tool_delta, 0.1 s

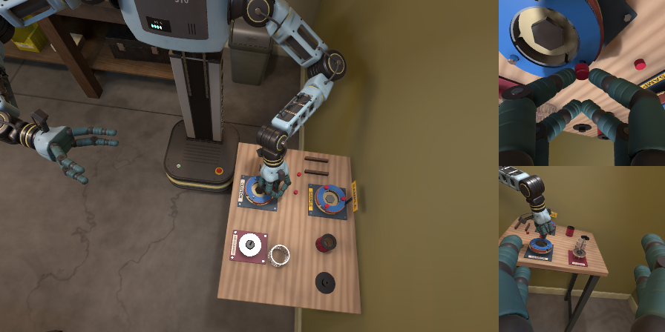R -313 599 304, 97 7 -25, -22 -29 -93, 112, tips 19 -66 131, 19 66 131, -19 66 131, -19 -66 131. L 159 829 315, 19 92 -34, 87 0 49, 11, tips 19 14 131, 19 -13 131, -19 -7 130, -19 6 130. Base. Camera 906, 8 90 43, 100 -9 0

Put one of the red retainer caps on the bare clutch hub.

R500500500500500500500 L503500505500500500489t500495498i500506498m500505498r500496498 B500500500
